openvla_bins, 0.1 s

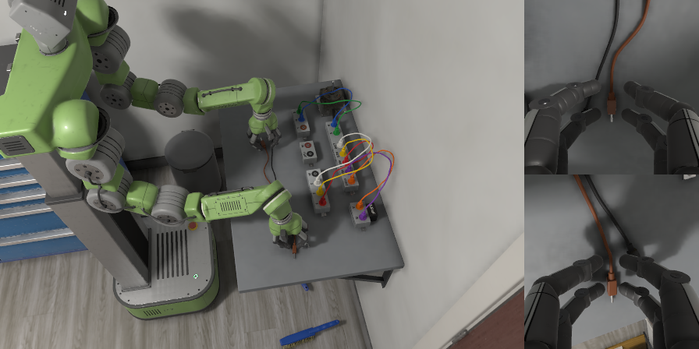R 96 200 1337, 27 56 79, 96 -9 -26, 17, tips 18 -17 147, 18 16 146, -18 16 147, -18 -16 146. L 9 -112 1538, 5 56 83, -95 28 -13, 24, tips 18 20 147, 18 -20 147, -18 -20 147, -18 20 147. Base. Camera 1246, -6 -56 -82

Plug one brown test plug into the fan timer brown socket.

128 129 129 128 128 128 27 128 131 128 128 126 128 128 125 128 128 130 128 128 129 130 128 128 128 50 128 128 128 128 128 128 128 128 128 128 128 128 128 128 128
